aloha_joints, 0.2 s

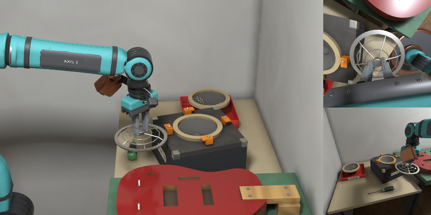R joints 31 -14 114 0 80 -127, 446 -229 954, 0 0 -100, -99 -10 0, 24. Base. Camera -357 -1456 1814, 52 72 -47, 81 -59 -2
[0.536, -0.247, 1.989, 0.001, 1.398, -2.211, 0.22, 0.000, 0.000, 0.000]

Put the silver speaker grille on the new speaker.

[0.494, -0.156, 1.873, 0.000, 1.422, -2.169, 0.00, 0.000, 0.000, 0.000]
